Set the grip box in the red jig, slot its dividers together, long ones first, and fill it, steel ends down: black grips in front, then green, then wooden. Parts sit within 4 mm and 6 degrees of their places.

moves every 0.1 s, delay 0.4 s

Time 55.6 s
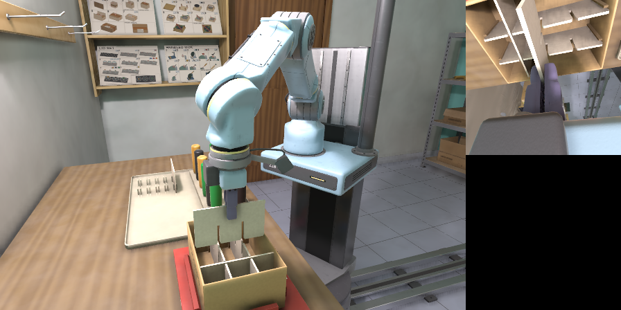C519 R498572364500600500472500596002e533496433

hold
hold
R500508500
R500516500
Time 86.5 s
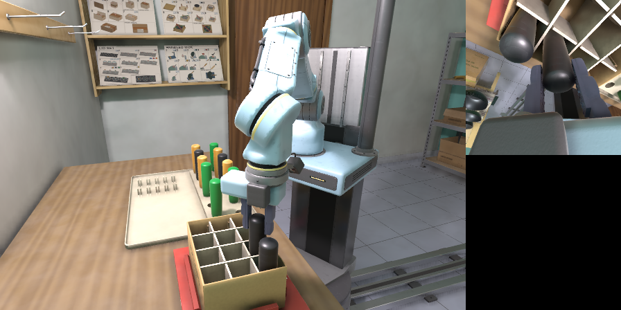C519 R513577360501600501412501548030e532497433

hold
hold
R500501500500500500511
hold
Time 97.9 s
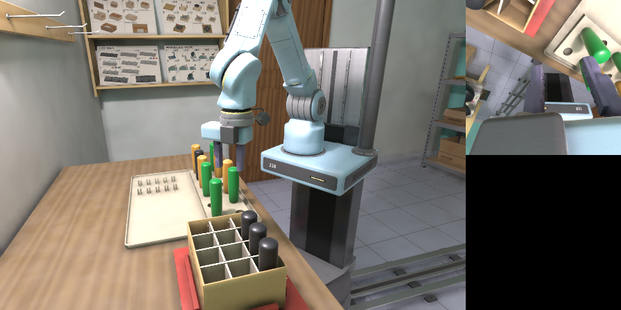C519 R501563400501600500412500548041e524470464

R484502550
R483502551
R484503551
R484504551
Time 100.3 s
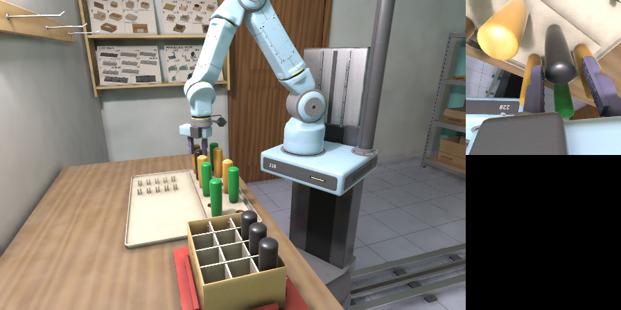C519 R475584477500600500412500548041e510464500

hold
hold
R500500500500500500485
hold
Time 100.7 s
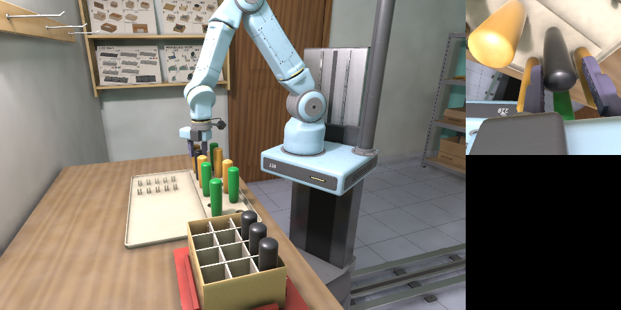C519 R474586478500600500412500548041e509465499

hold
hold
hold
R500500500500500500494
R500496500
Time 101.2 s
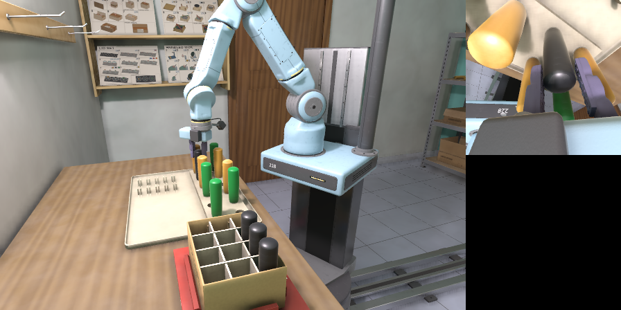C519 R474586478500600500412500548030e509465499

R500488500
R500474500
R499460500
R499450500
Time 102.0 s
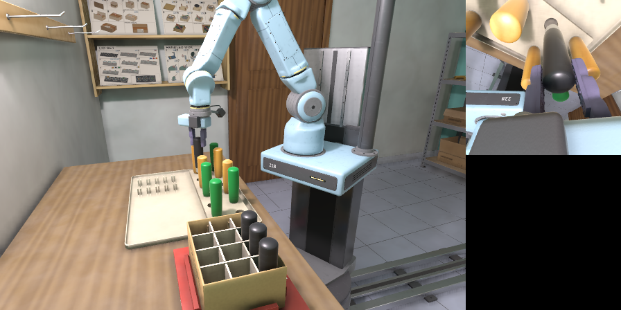C519 R474572478500600500412500548030e517460503

R513475457
R515485452
R516493450
R516498449
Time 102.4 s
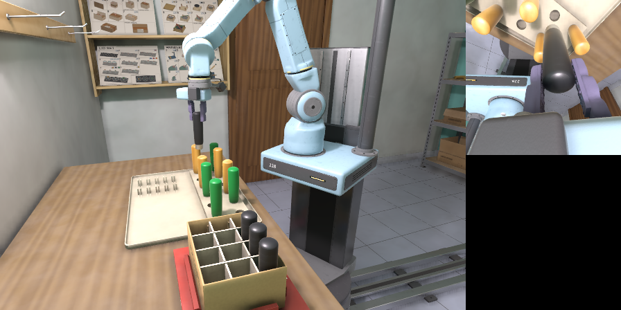C519 R476551472500600500412500548030e531453505

R516501448
R517503449
R517504449e487510477
R517504450
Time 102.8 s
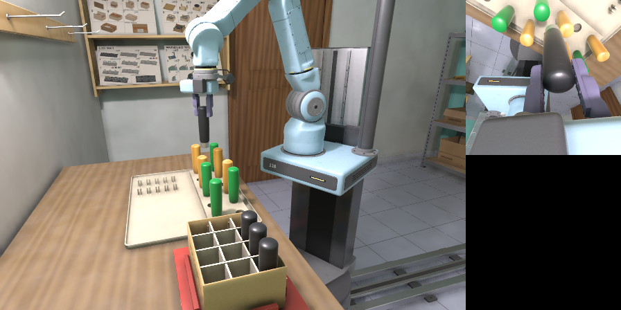C519 R483545451500600501412500548030e534453500

R516505449
R517505448
R517506449
R517507451
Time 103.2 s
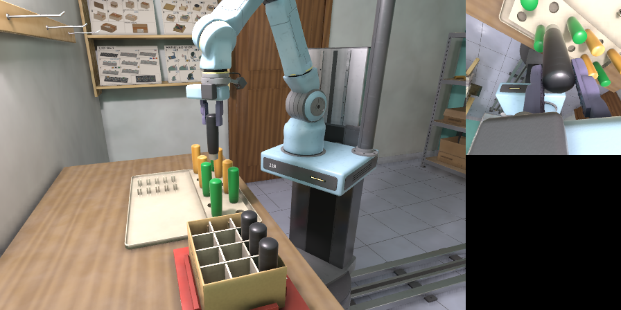C519 R492547426500600500412500548030e528458487

R517508450
R516511451
R515515453
R512518464
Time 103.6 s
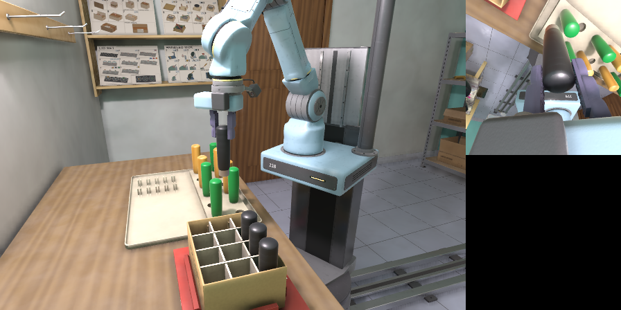C519 R499549404500600500412500548030e526465472

R507517479
R503511491
R501505497
hold
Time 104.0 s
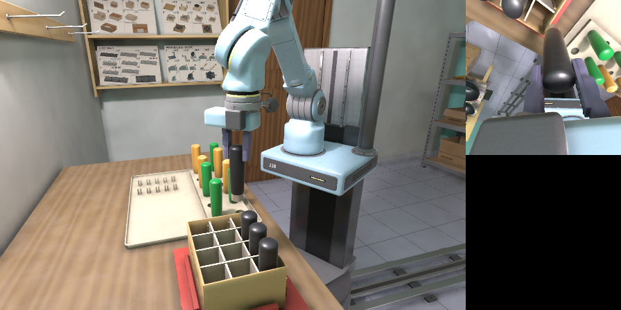C519 R506555384500600500412500548030e525475457

hold
hold
R500506500500500499500
R501513500
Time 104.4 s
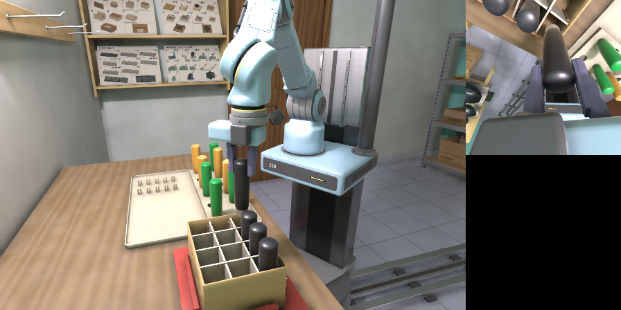C519 R507558382500600500412500548030e525477454

R501523500
R501530501
R500533501
R500532501
R500526500
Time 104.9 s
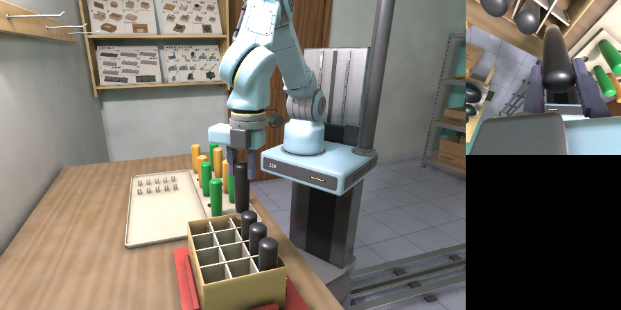C519 R507562382501600500412501548030e523479453

R500519500e493510495
R500512500
R500508501
R500504500
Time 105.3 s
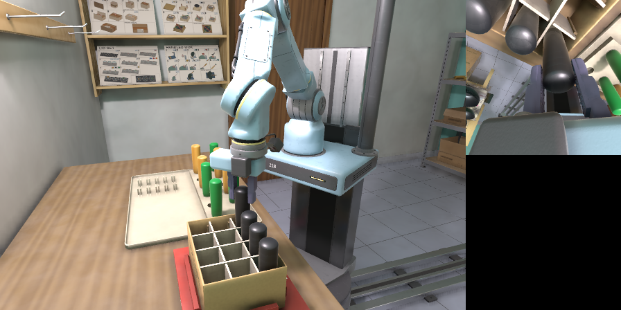C519 R507575382501600500412501548030e522483450

hold
R500501500
hold
R500501500500500500511
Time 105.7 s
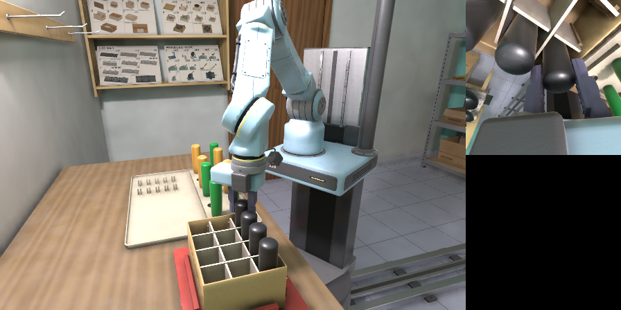C519 R507581382501600500412501548030e520486448

hold
hold
R500500500
R500499500
R501493499
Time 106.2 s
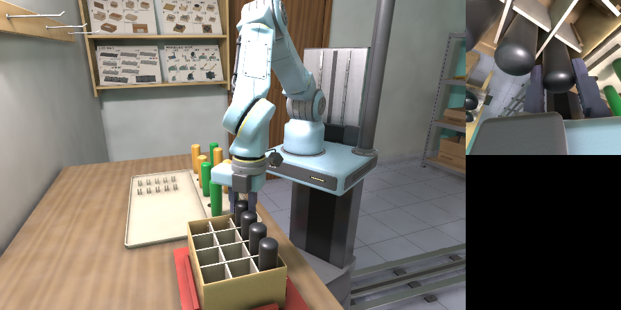C519 R507582382501600500412501548037e520486448

R502484498
R502472499
R500465502
R495467512
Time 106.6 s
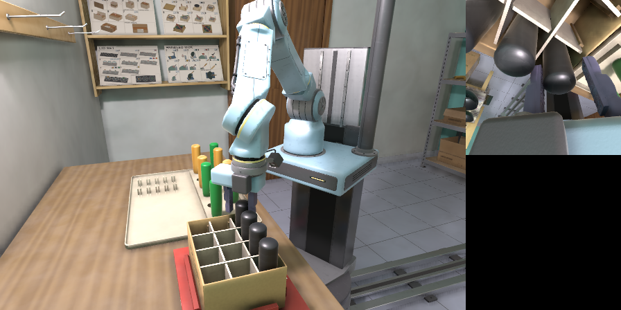C519 R507581382501600500412501548041e520486448

R490474523499500501500
R485485535498500501500
R483495542498500501500
R480503546498500501500
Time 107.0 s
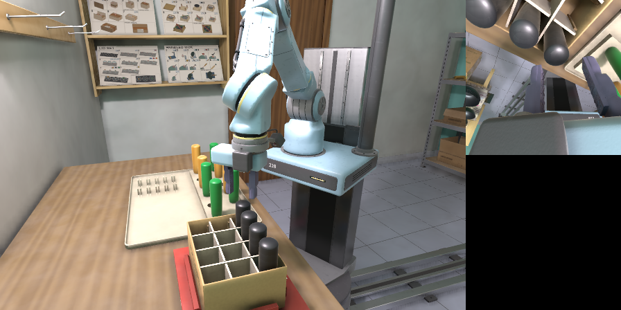C519 R507569383501600500412501548041e522481451

R480508547497500502500
R482515544497500502500
R486520537498500501500
R490520524
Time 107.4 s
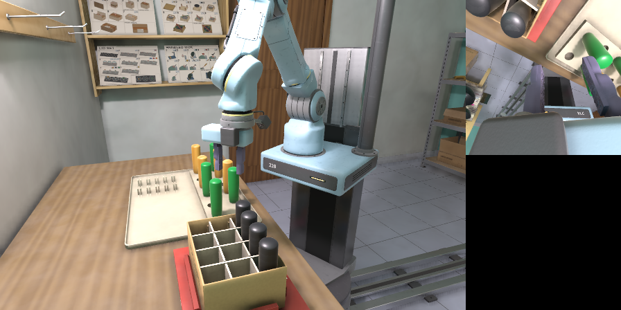C519 R501564398499600497412500548041e522472463

R495516511
R499510503
R500504501500500501500
hold
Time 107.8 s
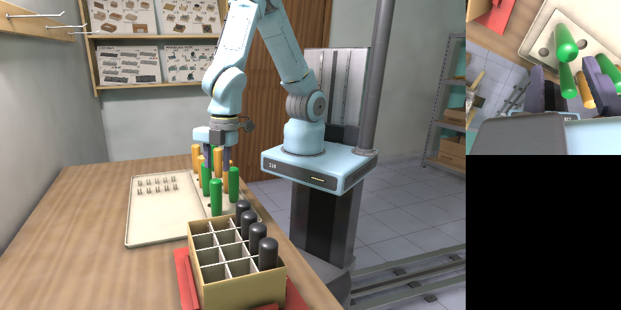C519 R493571416497600493412500548041e519467474

hold
R499505500
R499512500
R499519500
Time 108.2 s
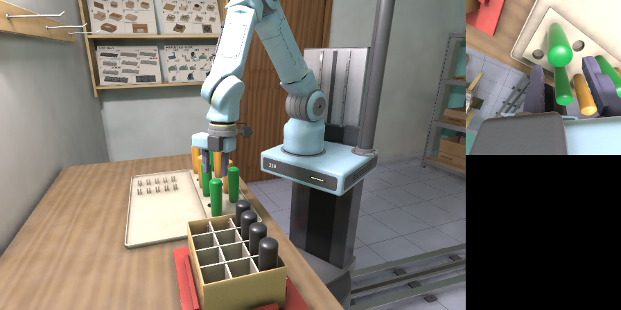C519 R492574418496600493412500548041e518468474

R498522501
R498519502
R498513502
R499506501
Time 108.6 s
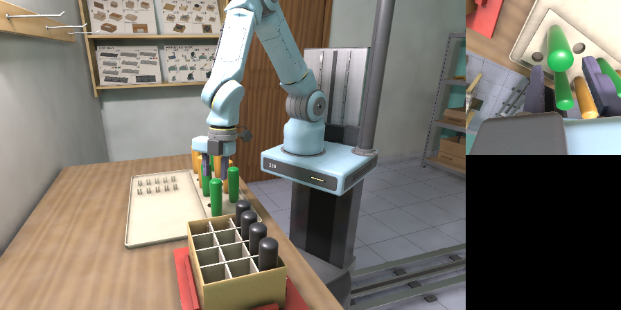C519 R492579418496600493412500548041e516470472

hold
R500500500
hold
R500500500500500500485
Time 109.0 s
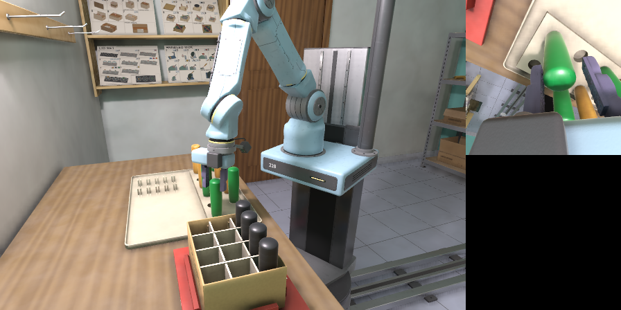C519 R491585418496600493412500548041e514473469

hold
hold
hold
R500499500
R500493500500500500494
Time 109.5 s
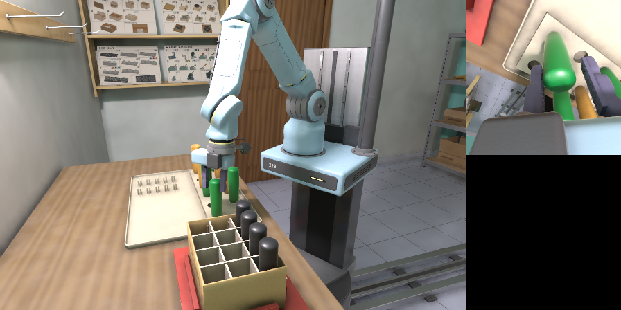C519 R491585418496600493412500548037e514473469

R500484500
R499470499
R499458498e510483520
R501453492e512484517
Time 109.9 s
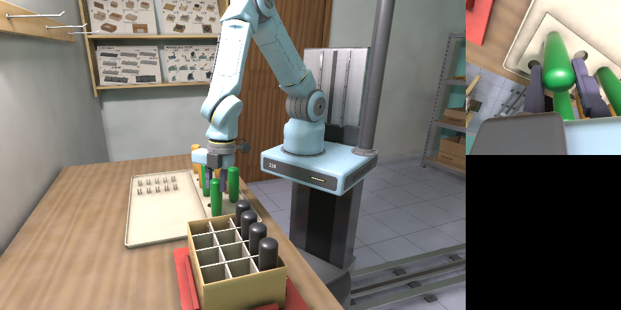C519 R491584418496600493412500548030e514472470

R502454485
R505460474
R506467466
R508474458
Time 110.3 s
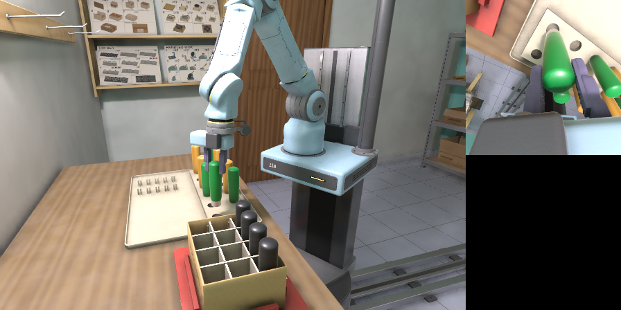C519 R491570418496600493412499548030e517468475

R509480455
R508484453
R508487451
R509491451
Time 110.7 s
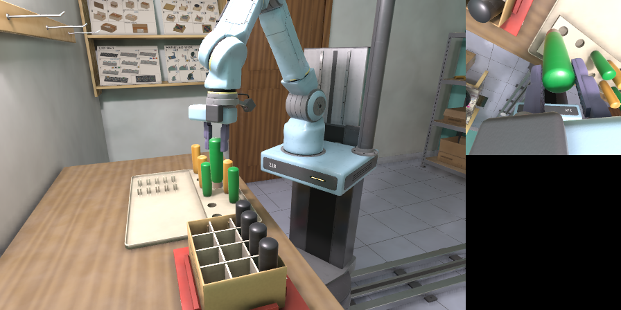C519 R494554405496600493412500548030e522465475

R510493450
R509496451
R509499452
R509503455
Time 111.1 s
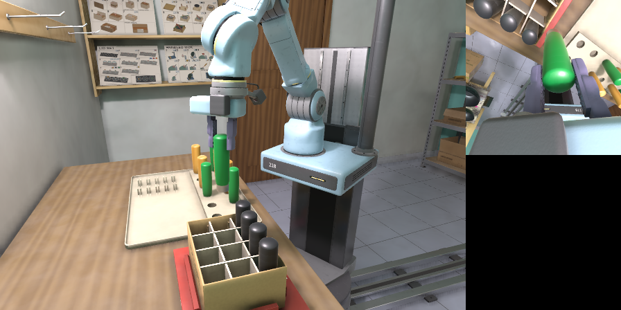C519 R498546382496600493412500548030e523474459

R508507458
R507516463
R506527467
R504528478
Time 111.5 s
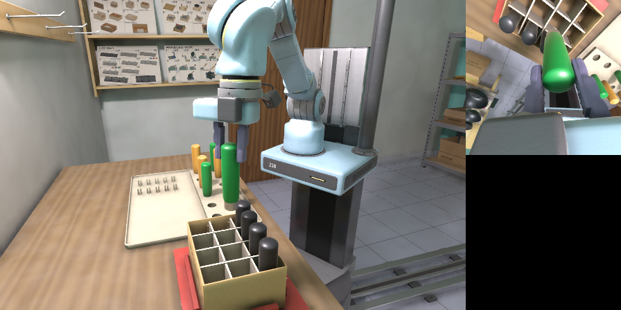C519 R503545361497600493412500548030e526488442

R502522490
R500511498
R500504500
R500501500
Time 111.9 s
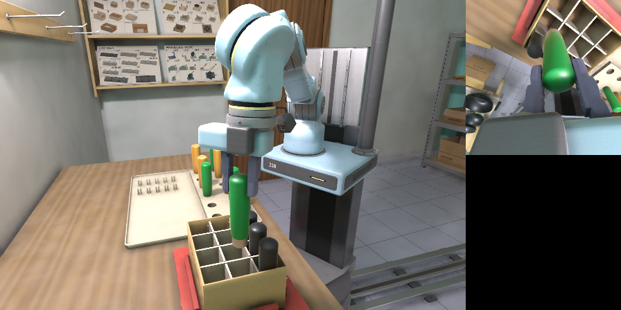C519 R505554348497600493412500548030e529503430

hold
hold
R500503500
R500509500500500499500
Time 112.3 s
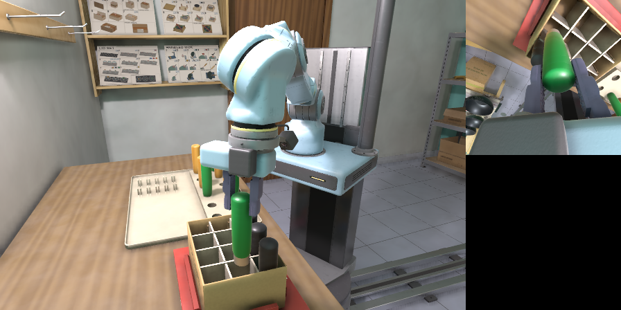C519 R505558346497600493412500548030e529507428

R500518500
R500527501
R500532501
R500533500
R500529500
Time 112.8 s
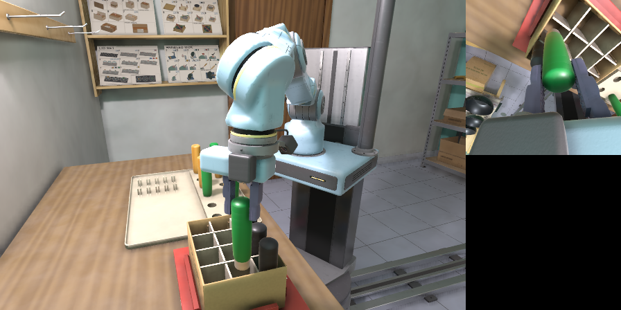C519 R505562346498600493412501548030e528508428

R500521500
R500514501
R500510500
R501506500e496504500
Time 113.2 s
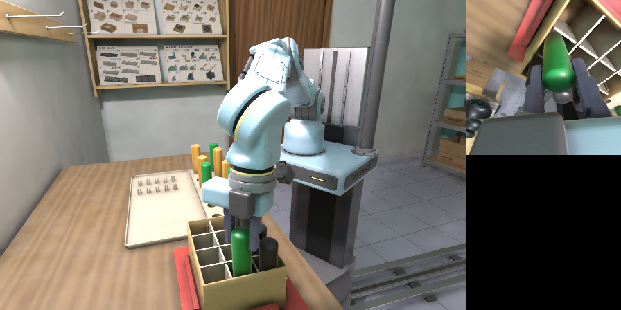C519 R505575346498600493412501548030e527511427

hold
hold
R500500500500500500500
hold
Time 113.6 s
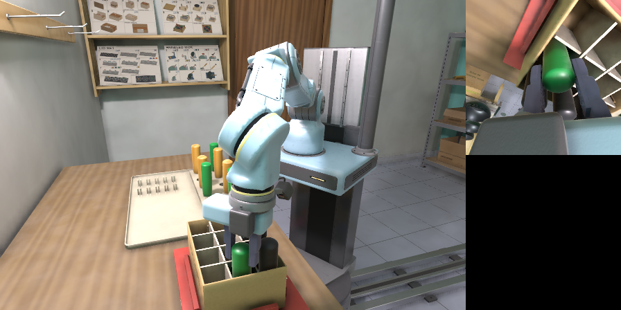C519 R505581346497600493412501548030e525514427

hold
hold
hold
R500500500500500500511
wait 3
